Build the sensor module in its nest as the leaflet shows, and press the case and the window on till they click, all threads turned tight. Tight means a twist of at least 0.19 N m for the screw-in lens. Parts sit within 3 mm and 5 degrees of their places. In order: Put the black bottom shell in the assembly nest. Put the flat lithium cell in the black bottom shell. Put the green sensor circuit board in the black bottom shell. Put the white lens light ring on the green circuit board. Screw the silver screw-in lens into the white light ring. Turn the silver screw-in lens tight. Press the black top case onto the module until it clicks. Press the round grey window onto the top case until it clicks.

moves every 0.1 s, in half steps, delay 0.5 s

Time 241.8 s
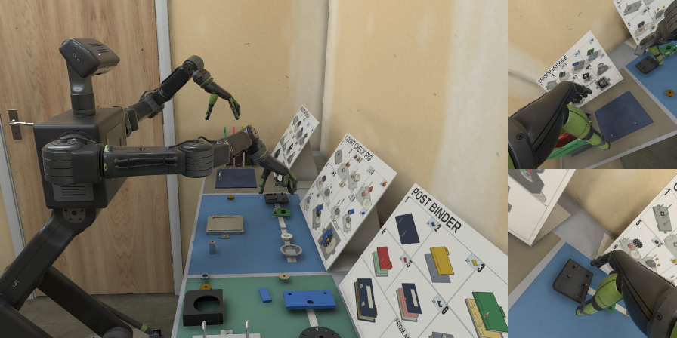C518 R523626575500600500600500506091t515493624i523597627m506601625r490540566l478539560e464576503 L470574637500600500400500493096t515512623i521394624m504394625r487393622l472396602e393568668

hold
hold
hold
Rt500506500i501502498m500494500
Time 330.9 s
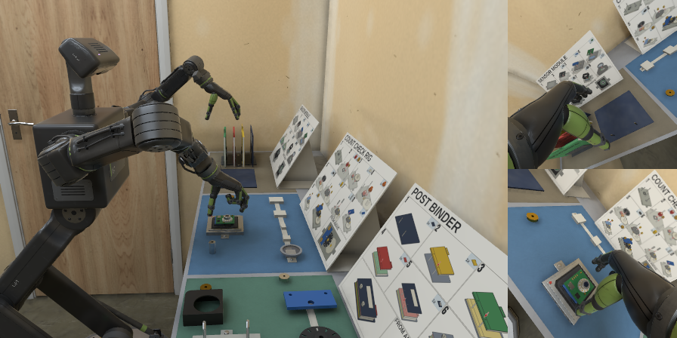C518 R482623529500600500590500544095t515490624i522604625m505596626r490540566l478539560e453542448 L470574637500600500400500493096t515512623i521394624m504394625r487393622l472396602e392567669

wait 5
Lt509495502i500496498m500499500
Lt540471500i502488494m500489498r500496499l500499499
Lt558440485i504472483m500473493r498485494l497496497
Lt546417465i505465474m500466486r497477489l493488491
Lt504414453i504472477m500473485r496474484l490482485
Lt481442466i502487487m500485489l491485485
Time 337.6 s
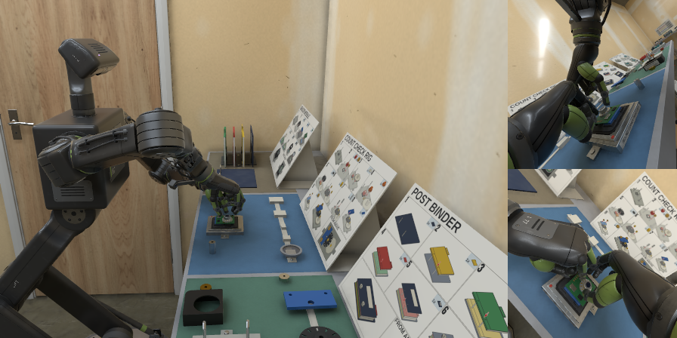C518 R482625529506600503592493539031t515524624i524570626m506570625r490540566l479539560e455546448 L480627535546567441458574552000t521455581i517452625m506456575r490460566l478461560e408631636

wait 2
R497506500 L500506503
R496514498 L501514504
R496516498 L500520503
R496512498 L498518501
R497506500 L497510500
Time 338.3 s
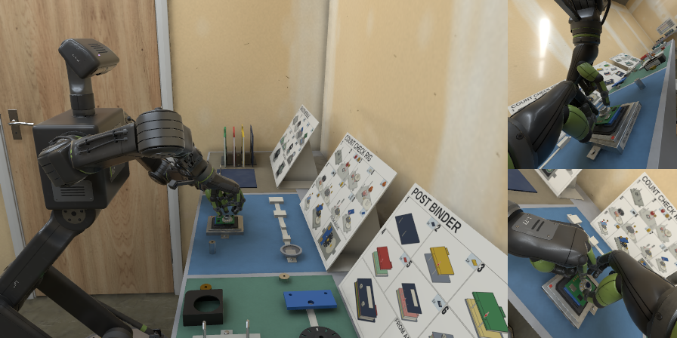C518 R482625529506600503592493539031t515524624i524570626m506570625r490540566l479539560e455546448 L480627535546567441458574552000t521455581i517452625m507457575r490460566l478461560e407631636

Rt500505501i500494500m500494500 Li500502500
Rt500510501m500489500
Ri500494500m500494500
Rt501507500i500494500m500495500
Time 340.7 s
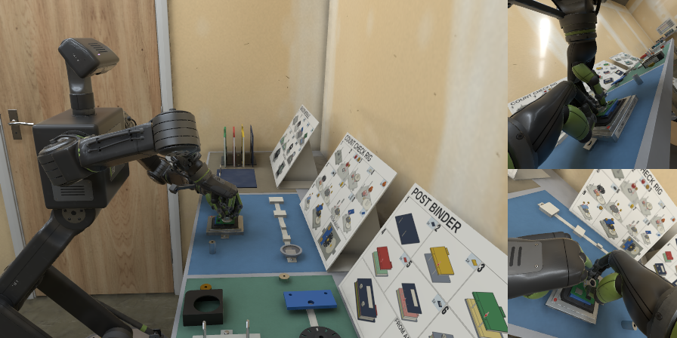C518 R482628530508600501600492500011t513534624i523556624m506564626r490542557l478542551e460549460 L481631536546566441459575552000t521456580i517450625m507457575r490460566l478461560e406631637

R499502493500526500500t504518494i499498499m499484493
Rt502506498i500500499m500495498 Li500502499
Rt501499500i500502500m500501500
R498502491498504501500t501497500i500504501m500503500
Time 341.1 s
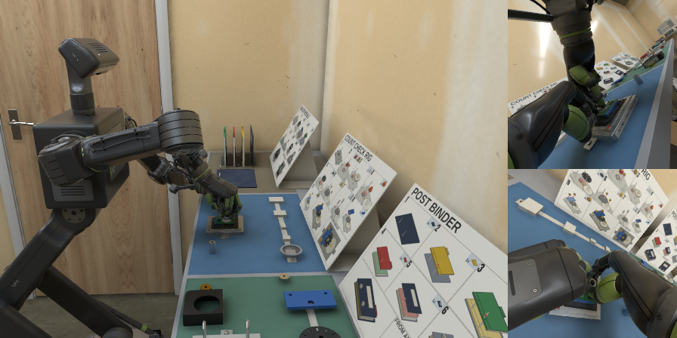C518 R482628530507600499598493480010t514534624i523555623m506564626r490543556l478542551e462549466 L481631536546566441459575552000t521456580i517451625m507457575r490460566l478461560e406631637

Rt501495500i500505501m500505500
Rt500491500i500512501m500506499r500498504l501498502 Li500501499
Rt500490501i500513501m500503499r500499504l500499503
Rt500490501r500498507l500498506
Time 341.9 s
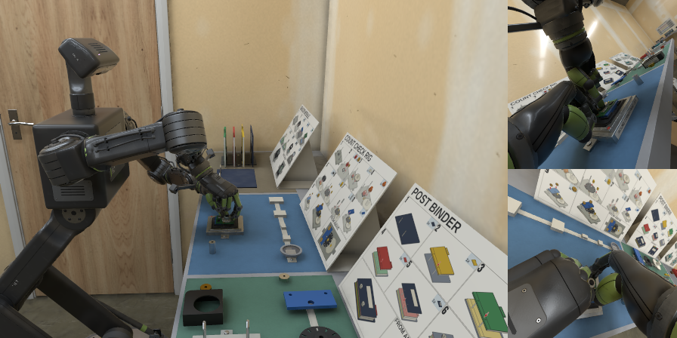C518 R482628529507600497593493464021t515529623i523562624m507569626r490542557l478541551e463550470 L481631536546566441459575552000t521456580i517452624m507457575r490460566l478461560e406631637

R496490495500454500500t500499500l501499502 L499504498
R497490497500454500500t500504500r500500501 Li500498500
R499492498502462499500t500505500l500500501 Li500498500
R499496498502478499500t500504500 Li499497500
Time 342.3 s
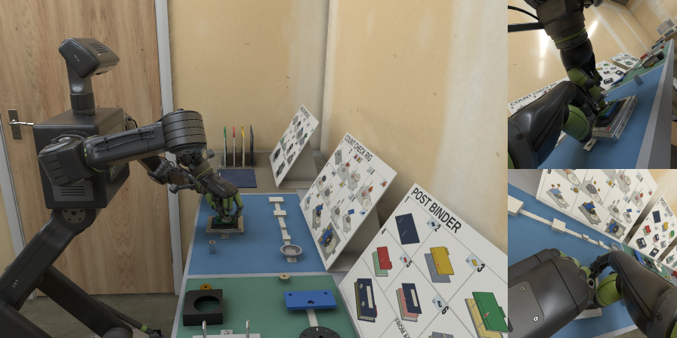C518 R483628529507600497594493468031t516525624i523570625m507571626r490541563l478539557e463550469 L481631536546566441459575552000t521456580i517453624m507457575r490460566l478461560e406631637

hold
Li499497501
R497498500500500500500 Li499497501
R499498498500496500500 Li500498500
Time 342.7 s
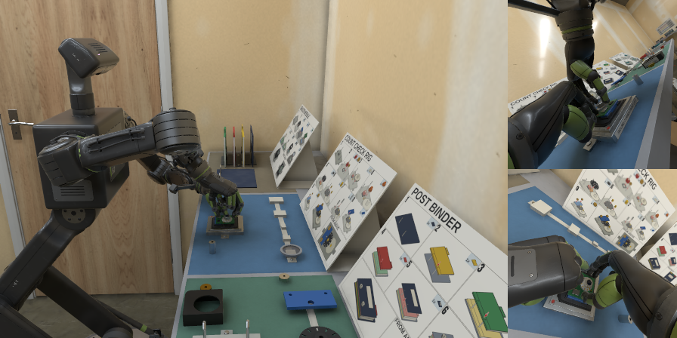C518 R482626529507600499600493499035t515520624i523569625m507571626r490540565l479539559e460548459 L481631536546566441459575552000t521456580i517452624m507457575r490460566l478461560e406631637

R497502500500478500500 L499506498i500500499
R498506501500462500500e487500466 L499508498i500499499
R500510500500460500500 Li500501499
R500510500500466500500 Li500503499
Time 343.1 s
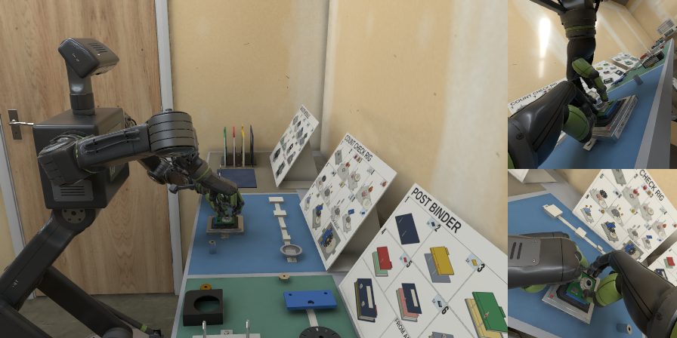C518 R482626529507600501599493509032t515523624i523569625m507571626r490541566l479539560e459548456 L480631536546566441459575552000t521456580i517451625m507457575r490460566l478461560e406631637

R498508501503480500500
R499504498t500506500i500495500m500493500 Li501505499
R499504498500500500500t500505499i500497500m499497499 Li501505499
Rt501520495i499491498m499490497r500500498l500500498 Li501506499
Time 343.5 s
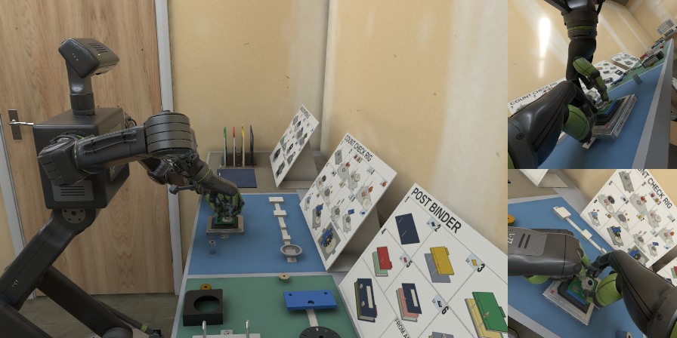C518 R482626529507600501597493524032t515523624i523569625m507571626r490541566l479539560e457548452 L480632536546566441459575552000t521456580i516447625m507457575r490460566l478461560e406631637

Rt504536485i498483494m499484492r500500497
Rt506542477i497478491m499479490r500500497l501500497 Li501506498
Ri498485494m499480490r500500497 L500506497
Rt505539478m499478490r500500497l501501497 Li501506498
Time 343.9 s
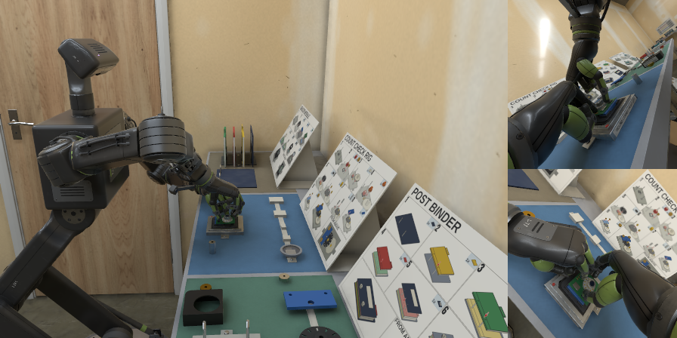C518 R482628529507600503592493539030t515524624i524568625m507569626r490541566l479539560e456549448 L480632536546566441459575552000t521456580i516447625m507457575r490460566l478461560e406631637

Rt505539478i499486495m499477489r500500497 Li501507498
R502500499500502500500t505540477i498485494m499476489r500500497l500500498 Li501507498
R500500500500510500500t504539478i498486495m498477489r500501497l500500498 Li501507498
R500500500500520500500t503536480i498489495m496480490l500500498 Li501509497
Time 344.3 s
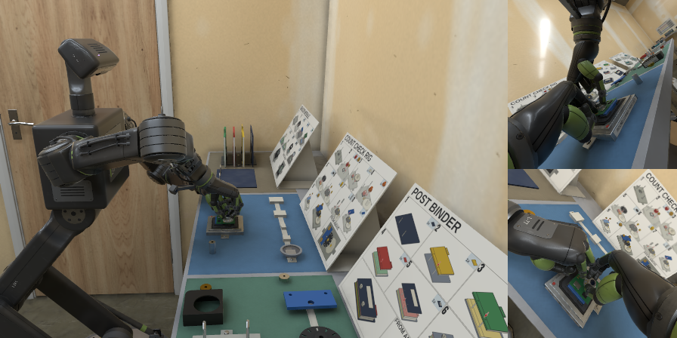C518 R482628529507600503592493539011t516535622i522557623m506563624r490540563l479539557e456549448 L480632536546566441459575552000t521456580i517448626m507457575r490460566l478461560e406631637

R500500500500526500500t503533483i499491496m496481491r499501498l500501498
R502500499500528500500t503530485i499493497m497482492r499501498 Li502510497
R500500497500528500500t502528487i499495498l500501499
R502500496500526500500t502527488i499497499r500501499l500501499 Li502510496
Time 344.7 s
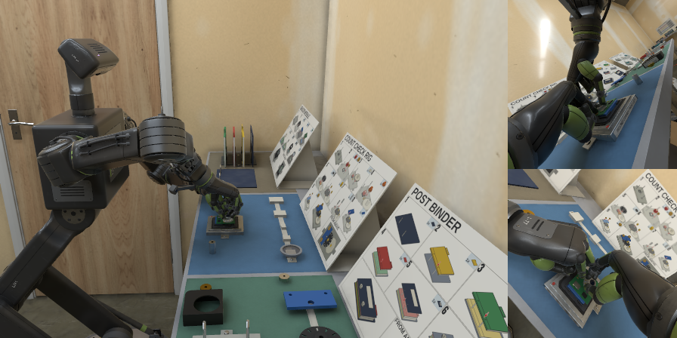C518 R482628529507600503592493539009t517535623i523556623m509563624r490540560l479540554e456549448 L480632536546566441459575552000t521456580i517449625m507457575r490460566l478461560e406631637

R502500496500526500500t503526489i500498500r500501499
R500500494500528500500t503526489i500499500
R502502493500528500500t504525489m499482492
R502502493500528500500t504523490i500501500m499485494
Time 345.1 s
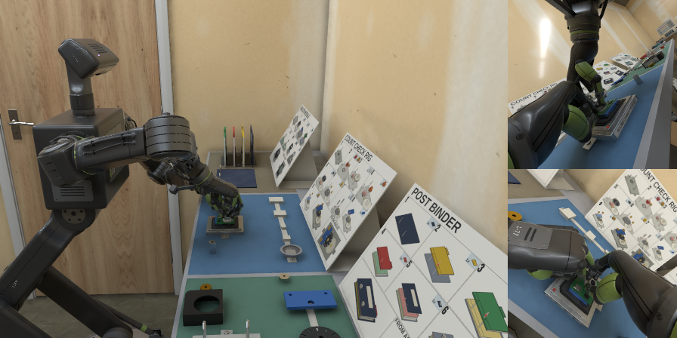C518 R482628530507600502597493523008t516536622i523554622m505563624r490542557l479541552e458549453 L481631536547566441459575552000t521456580i517450625m507457575r490460566l478461560e406631637

R501502492500528500500t504522491 Li501510496
R501502492500528500500e506498529 L499508498
R501502492498530501500m499482492
R499502493498530501500t504525490i499498500m499480492
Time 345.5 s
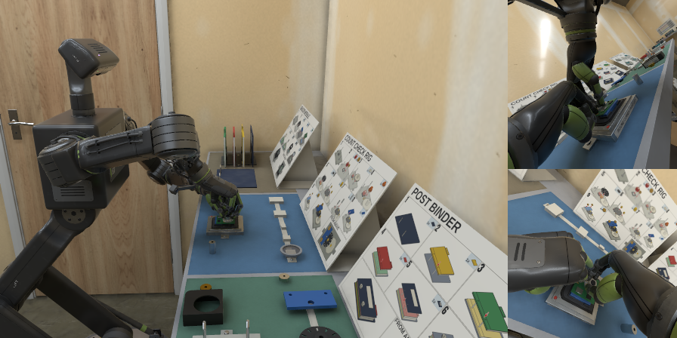C518 R482628530507600501600493505008t514536623i523554623m506564625r490543556l478542551e460550458 L481631536547566441459575552000t521456580i517450625m507457575r490460566l478461560e406631637

R499502493500528500500t504526489i499497500m499479491
R498502491500526500500t504527488
R499502490498518501500t505525489m500482492
Rt504523491i500499500m502483493 Li502511496
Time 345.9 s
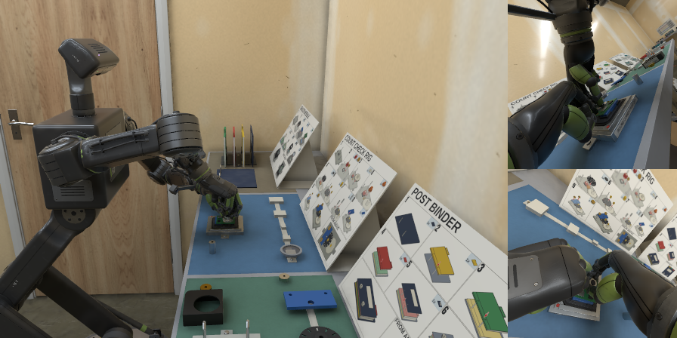C518 R482628530507600500599493486009t514536623i523555623m506564625r490543556l478542551e462550464 L481631536546566441459575552000t521456580i517450625m507457575r490460566l478461560e406631637

Rt504521491i500501500m502484493
Rt503520492 Li502512495
Rt502515495i500501500m499488495 Li502512495
Rt500505499m499496499 Li502512495
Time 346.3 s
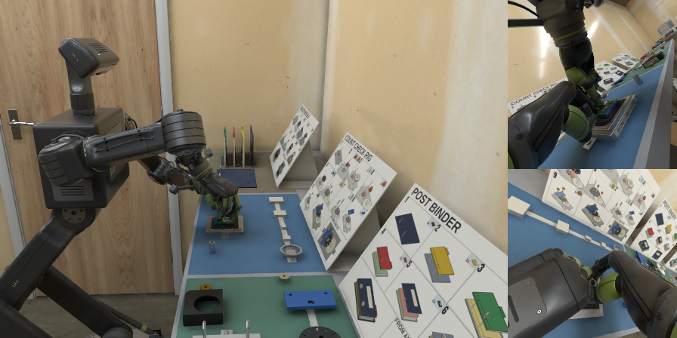C518 R482628530507600499594493467008t514536623i523554624m504564625r490543556l478542551e463551469 L481632536546566441459575552000t521456580i517450625m507457575r490460566l478461560e406631637

Rt500499500m499501500 Li502513495
Rt500498499i500503500m500503500
Rt500496499i500505500m500505500
Rt500491500i501513501m500509500r500500503l500499504
Rt500490501i500514501m500510500r500499503l500499503
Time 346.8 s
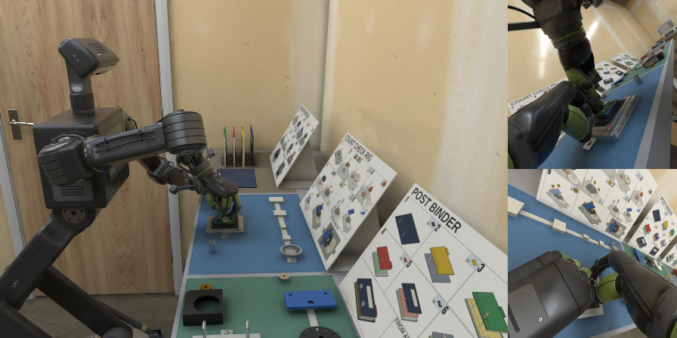C518 R482628530506600498593493465010t515535624i523555623m507564625r490543556l478542551e463551470 L481631536546566441459575552000t521456580i517451625m507457575r490460566l478461560e406631637

Ri500511501m500503500r500498507l501498506
R497498500500498500500i500503500m500497500r500499503l500499503
R496494501500486500500t500494501i500499500r500500502l500500503
R494488500500474500500t500494501r500500502l500500502
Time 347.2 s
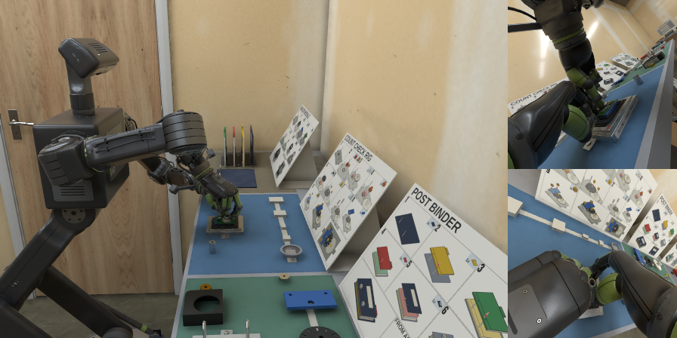C518 R483628529506600498593493464018t515531623i523559624m506567625r490543556l478542551e463551470 L481631536546566441459575552000t521456580i517452624m507457575r490460566l478461560e406631637

R495488497500462500500t500494501
R497490497502454499500t500499500r500500502
R499492496502454499500t500502500r500500502l501500501 Li502510496
R499494496500462500500t500503500
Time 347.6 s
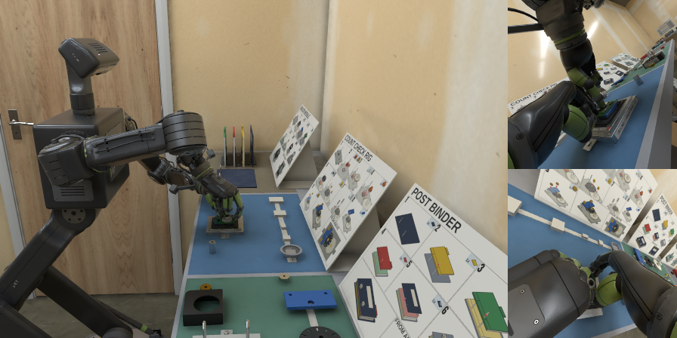C518 R483628529506600498594493466030t515526623i524571625m506572625r490541562l478539557e463551470 L481631536546566441459575552000t521456580i517453624m507457575r490460566l478461560e406631637

R499496498500478500500
Rr500499501
hold
hold
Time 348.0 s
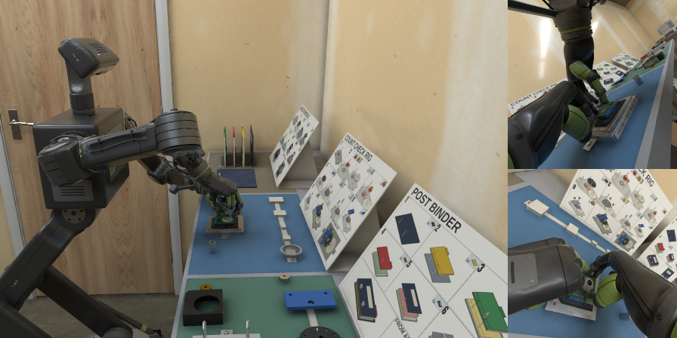C518 R482626529507600500600493495034t515521624i524570625m506570625r490541564l478539558e461549462 L481631536547566441459575552000t521456580i517453624m507457575r490460566l478461560e406631637

R498502501500480500500 Li501509496
R498506501500460500500
R497510500500456500500 Li501508497
R497512500503464500500 Li502510496
R498508501503480500500 Li502509496
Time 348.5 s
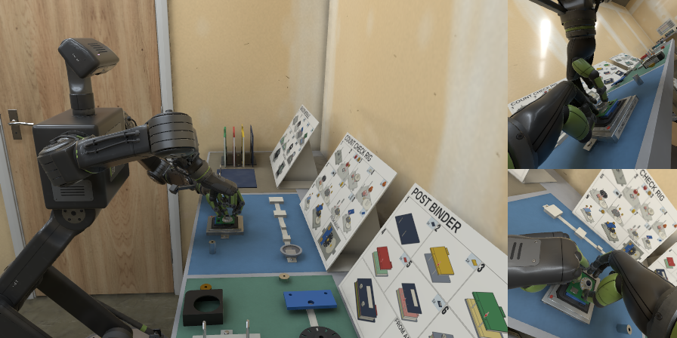C518 R482626529507600501599493509032t515524624i524570625m506570625r490540566l479539559e459548456 L481631536547566441459575552000t521456580i518453624m507457575r490460566l478461560e406631637

R499504498500494500500t500506500i500496500m500495500 Li501508497
Rt500511500i500490500m500488500
Ri500490500
R502504499t500506499i500499500m500498499
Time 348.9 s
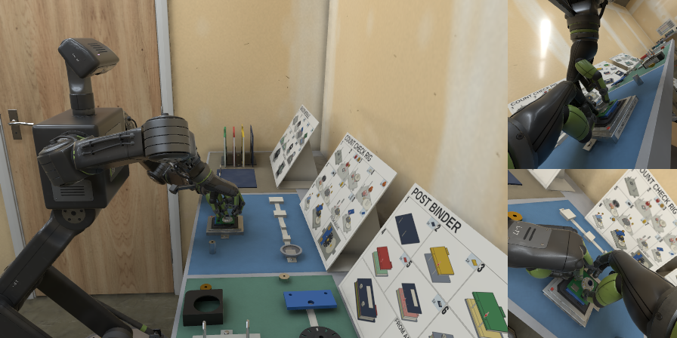C518 R482627529507600502595493531032t515524624i524570625m506570625r490540566l479539559e457550450 L481631536547566441459575552000t521456580i517453624m507457575r490460566l478461560e406631637

Rt501518493i499495498m499493496r500501498l500500499
Rt504534483i498487494m499485492r500500497l500500497
Rt506541476i497482492m499480489r500500497
Rt505540477m499479489r500500497l501501497
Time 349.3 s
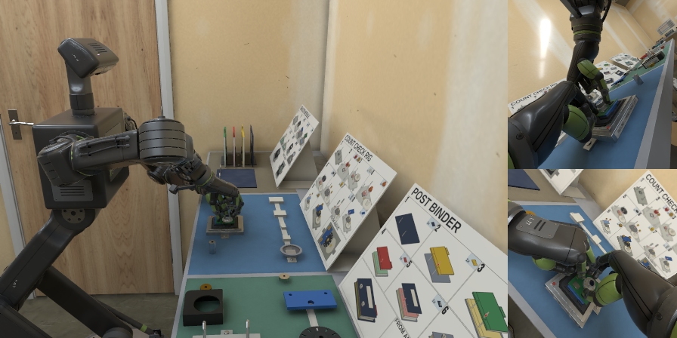C518 R482628529506600503591493540023t515527625i524566625m506565625r490540566l479539559e456550447 L481631536547566441459575552000t521456580i517452625m507457575r490460566l478461560e406631637

R503502500500504500500t504541476i497485494m499476488r500500497
R503500497500514500500m501475488r500500497l501501498 Li501509496
R503502495500524500500t501537478m504477490r500500497l500500498
R500504494498526501500t499528483l500500498
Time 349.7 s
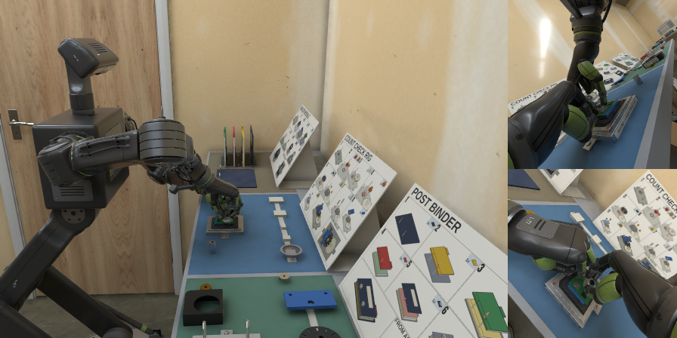C518 R482628529507600503591493540012t516534623i523558623m506563624r490540564l479539558e456550447 L481631536547566441459575552000t521456580i517452625m507457575r490460566l478461560e406631637

R496502493498528501500t497518491i500487495m499485493r500501497l500500498e511496528
R495502491500528500500t496511495i501490497m502489495l500501498e509496529 Li501509497
R494502490499528498500t496507498i501493499m502491497r500501498l500501498
R494504490498528501500t495504499i500494499m501492497r500501499
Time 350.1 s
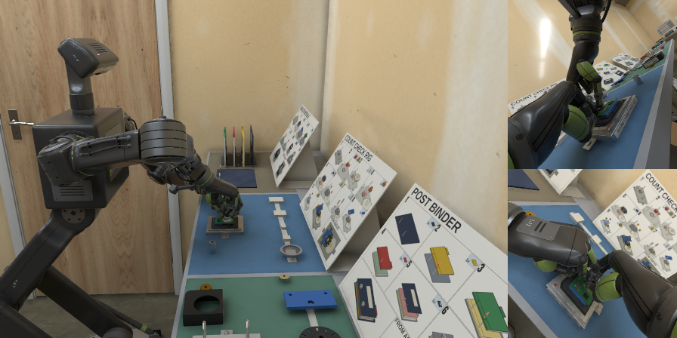C518 R482628530507600503593493537000t522544620i521553622m506560624r490540560l479540555e457551448 L480631536546566441459575552000t521456580i517452625m506457575r490460566l478461560e406631637

R495504491498530501500t494500500i499496499m500493497l500501499 Li502511496
R495506491498530501500t494498501i499498499m500494498r499502499
R495506491498528501500t494496501i500499499m499495498
R494506490498528501500t494495502i500500501m499496498r500501501l500499501 Li502511496
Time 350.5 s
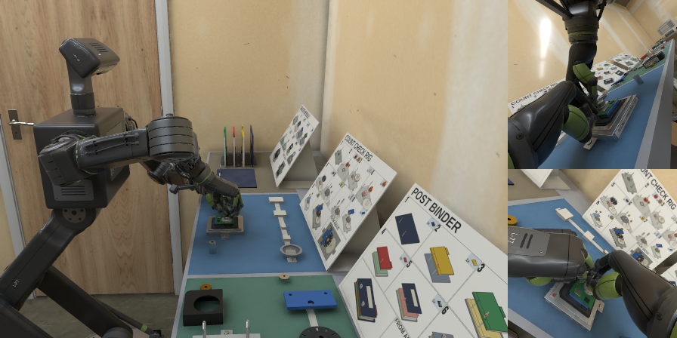C518 R483628531507600502598492519000t522548620i523557624m505558624r490541557l479541552e459550454 L481631536546566441459575551000t521456580i517451625m506457575r490460566l478461560e406631637

R494506490498528501500r500499502l501499502
R495506491498528501500r500499502l501499502
R495506491498528501500i500500499r500499502l501499502
R495506491497530500500t494496501r500500502
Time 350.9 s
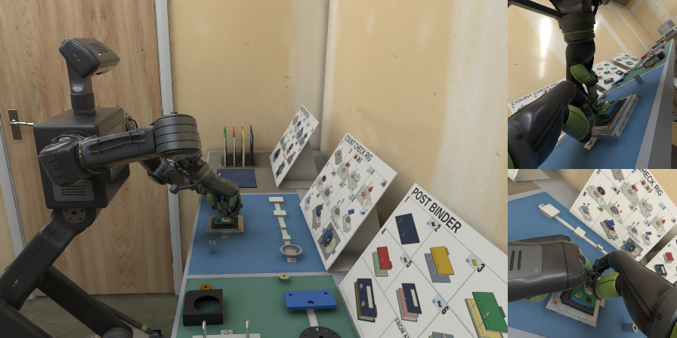C518 R483627531508600501600492500000t522545621i523557624m507560626r490542556l478542551e461550459 L481631536547566441459575551000t521456580i517452625m506457575r490460566l478461560e406631637

R495506491497528500500t494496501i500501500m500495498r500500502l501500502
R495506491498518501500t494493502i500504501m500498499r500500502l500500502
Rt494488502i500509501m500504499r500499505l501498503
Rt494484502i501511501m499507499l501498503
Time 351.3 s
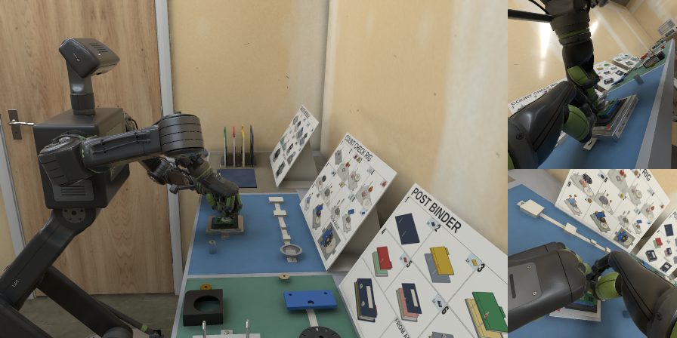C518 R483627530507600500598493481001t521543622i523557625m507561626r490542557l478541552e462551465 L481631536547566441459575552000t521456580i517452624m506457575r490460566l478461560e406631637

Rt494483501m499507499r500499504l500498503
Rt494485501i500504500l500500502 Li501509496
Rt497493500r500500502
Rr500500501l500501501
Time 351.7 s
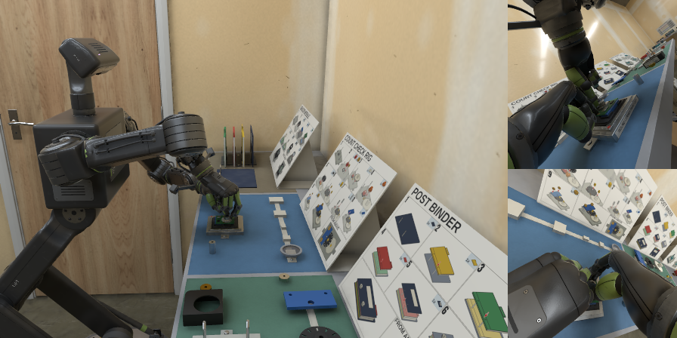C518 R483627530507600499593493465005t521540623i523558625m507562626r490542560l479541554e463552469 L481631536547566441459575552000t521456580i517453624m506457575r490460566l478461560e406631637

R496498498500498500500t498495501 Li502510496
R496494498500488500500t498494501 Li502511496
R496490498500474500500
R495490497500460500500t498494501 Li501509496
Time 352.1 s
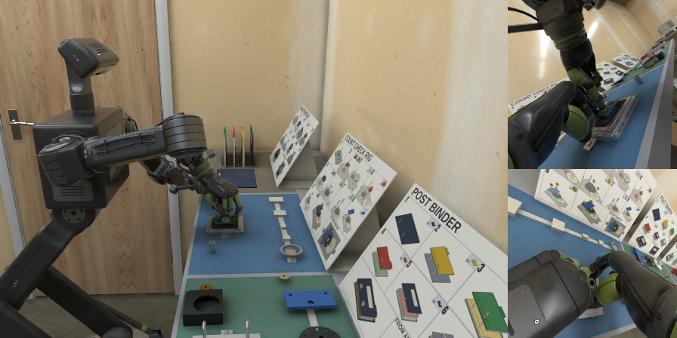C518 R483628529507600498593493464028t516526624i524569626m506570625r490540565l479538558e463552469 L481631536547566441459575552000t521456580i517453624m506457575r490460566l478461560e406631637

R496490495500454500500 Li501508497
R499490496500456500500t501502500
R499492498502462499500t501504500
R499494498502478499500
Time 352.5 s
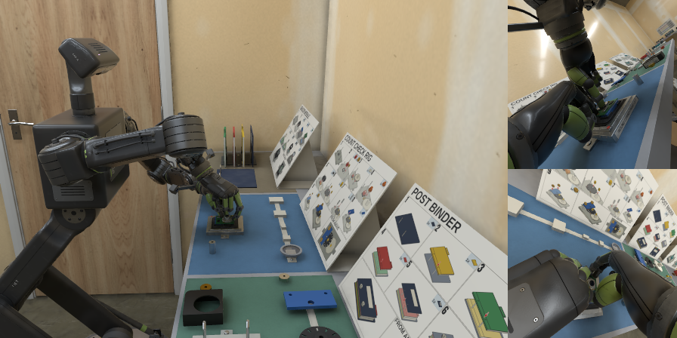C518 R483628529507600498594493468030t515525624i523569626m506570625r490540566l479539559e463552468 L481631536547566441459575552000t521456580i517452624m506457575r490460566l478461560e406631637

R499496498500492500500
hold
hold
R499502498500480500500
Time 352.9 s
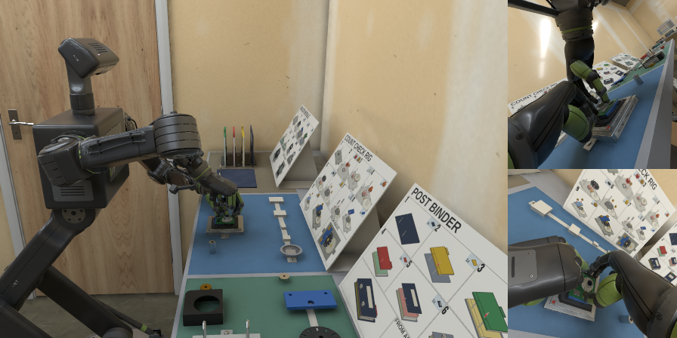C518 R482626529507600500600493498035t514520625i523569626m506570625r490540566l479539559e460550459 L481631536547566441459575552000t521456580i517452624m506457575r490460566l478461560e406631637

R497506500500460500500
R499510498502458499500
R499512498503466500500
R497508500501480502500e493500485
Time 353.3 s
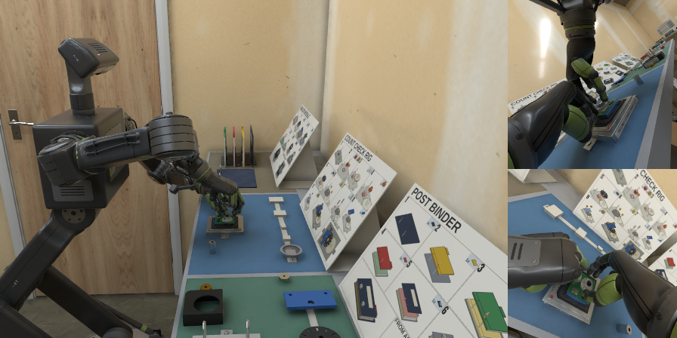C518 R482625529507600500599493509031t515524625i523569626m506570625r490540566l479539559e459550455 L481631536547566441459575552000t521456580i517453624m506457575r490460566l478461560e406631637

Rt500506500i500494500m500494500
Rm500489500 Li501508497
Rt500506500i500494500
Rt501507500i500494500m500498500
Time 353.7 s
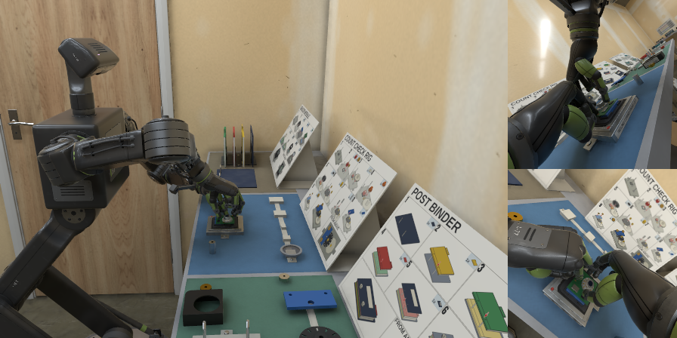C518 R482627529507600502595493531031t515524625i523569626m506570625r490540566l479539559e457551449 L481631536547566441459575552000t521456580i517453624m506457575r490460566l478461560e406631637

Rt500506500m500501500
Rt502515495i499493497m500492497r500500499l500500499
Rt503527488i498488494m499484493r500500497l500500497
Rt503528487i498489495m499482492l501500497
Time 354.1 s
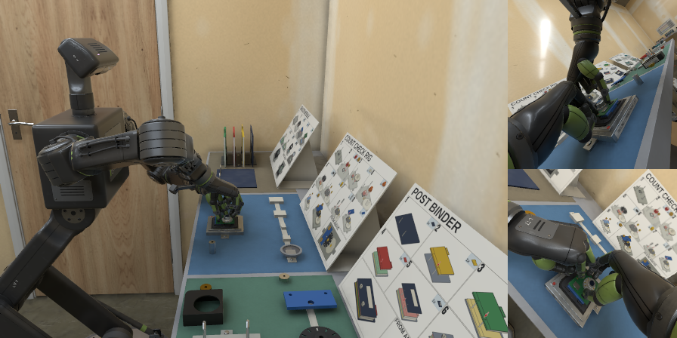C518 R482627529506600503592493539024t514526625i524565626m506565625r490540566l479539559e456550447 L481631536547566441459575552000t521456580i517452624m506457575r490460566l478461560e406631637

R502502499500504500500t502525489i499493497m499483492r500500497
R502502496500514500500t502529487i499492497m500481491r500500497l501501498
R503502495500526500500l501501498
R503504495500532500500t502527488i498493498m499482492r500500497l500500498
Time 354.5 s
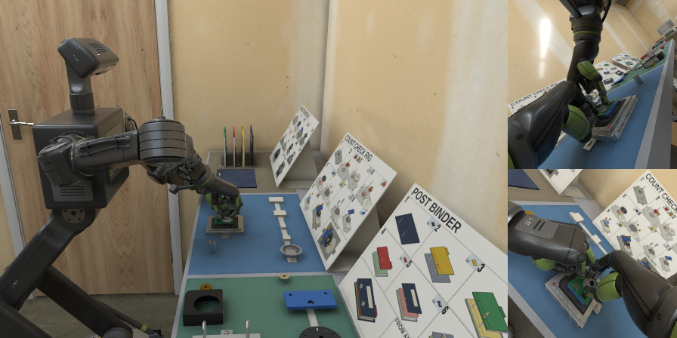C518 R482628529506600503592493539014t515532625i523558625m506563626r490540566l479539559e456551447 L481631536547566441459575552000t521456580i517453624m506457575r490460566l478461560e406631637

R502504493500532500500t501525489i498495498m498484493l500500498 Li501507497
R503504492498532501500t502523491i499497499m498485494r500500497l500500498
R502504490498534501500t503520492i500498499m498486494l500501498
R501504489498534501500t503519493i500499500m498486495r500501498 Li500506498
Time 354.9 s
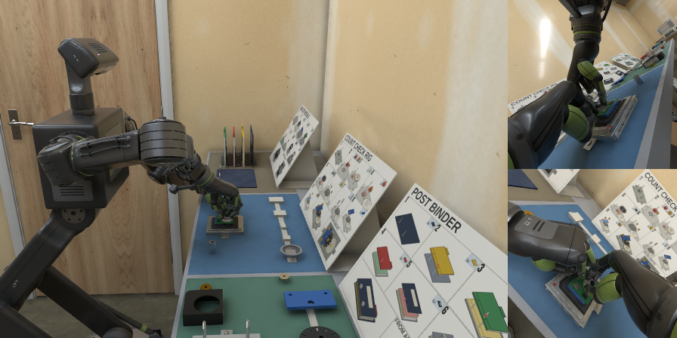C518 R482628529507600503593493536009t516534624i523554623m506562625r490540562l479539556e457551448 L481631536547566441459575552000t521456580i517452624m506457575r490460566l478461560e406631637

R501504489500532500500t504518494i499500500m498486495l500501499
R501504489500522500500t503517494r499501499l500501499
Rr499501499 Li501508497
Rt503515495i500501500m499487495
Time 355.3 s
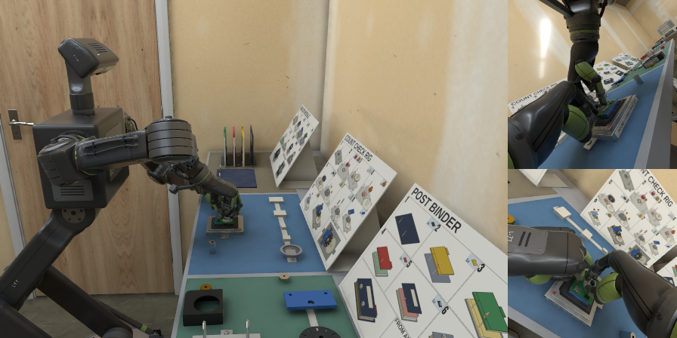C518 R482628530507600502598493516009t514534624i523553623m508563625r490540559l479540553e459551454 L481631536547566441459575552000t521456580i517452624m506457575r490460566l478461560e406631637

Rt503518494i500499500m499485494r500502499
Rt503519493m499484493 Li501508496
R501504492t503520493i500498500m498482493
R502502496t502515495m499487495
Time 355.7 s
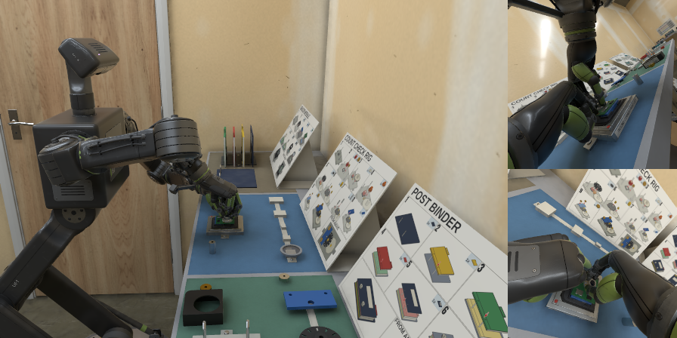C518 R482628530508600501600492497009t514534623i523554623m507563626r490541557l479541551e461552459 L481631536546566441459575552000t521456580i517451625m506457575r490460566l478461560e406631637

R500502494498504501500t501505499i500500499m500496499 Li500505498
R500502494t500499500i500502500m501501500r500499500 Li500504499
Rt500497500i500504500m500504500 Li501510497
Rt500496500i500506501m500506500
Rt501492500i501513501m499509500r500500503l500499504 Li501510496
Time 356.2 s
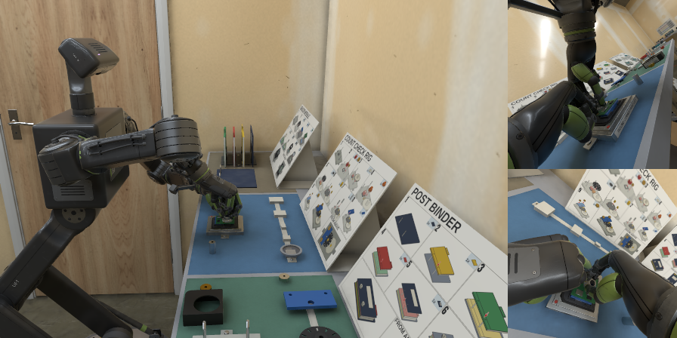C518 R482628530508600501600492496009t514534624i523554624m507563626r490543556l478542551e461552459 L481631536546566441459575552000t521456580i517451625m506457575r490460566l478461560e406631637

Rt501491500i500515501m499508500r500499504l500499503 Li502510496
Rt501494500i500510501m499501500r500498507l501498506
Ri500503501m500498500l500499503 Li502510496
R499492498500494500500r500499505l500500503
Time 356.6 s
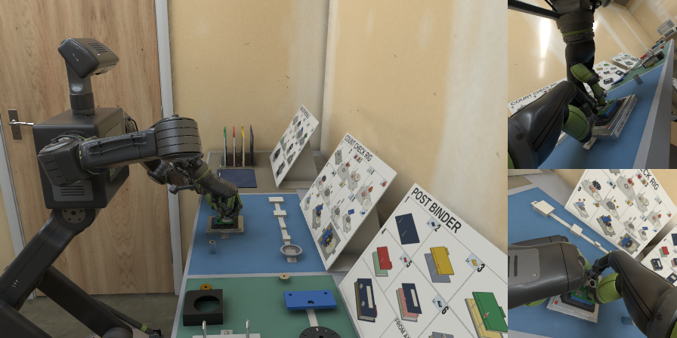C518 R482628530507600500600493495014t514531624i523555623m507564625r490542556l478542551e461552460 L480631536546566441459575552000t521456580i517450625m506457575r490460566l478461560e406631637

R497486497500488500500r500500502l500500502 Li501510496
R496486495500482500500t500501500i500499500r500500502
R496488495500480500500 Li501509496
R497492497500488500500l501500501
